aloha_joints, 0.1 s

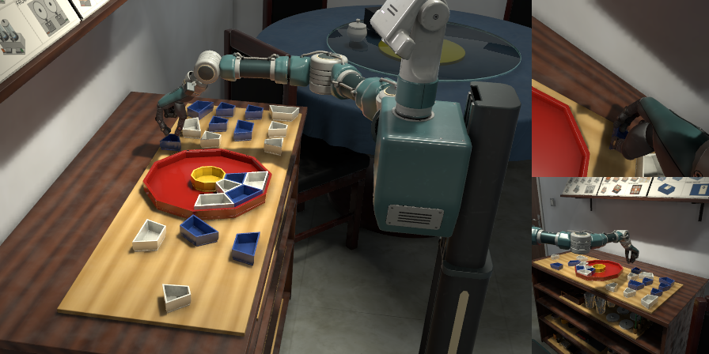R joints 77 62 -78 64 78 -52 10, 662 -463 91, 0 1 -100, 99 -10 -1, 14, tips 15 33 124, 23 61 126, 6 62 125, -10 41 65, -21 39 59. Torso joints 655. Base. Camera 174 1240 944, 11 -86 -49, -99 -14 3
[1.350, 1.077, -1.355, 1.121, 1.368, -0.908, 0.176, 0.14, 0.015, 0.033, 0.124, 0.023, 0.061, 0.126, 0.006, 0.062, 0.125, -0.010, 0.041, 0.065, -0.021, 0.039, 0.059, 0.655, 0.000, 0.000, 0.000]

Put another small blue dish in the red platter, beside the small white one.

[1.343, 0.969, -1.344, 0.885, 1.351, -0.867, 0.150, 0.14, 0.014, 0.033, 0.124, 0.023, 0.061, 0.126, 0.006, 0.062, 0.125, -0.010, 0.041, 0.066, -0.021, 0.039, 0.059, 0.655, 0.000, 0.000, 0.000]
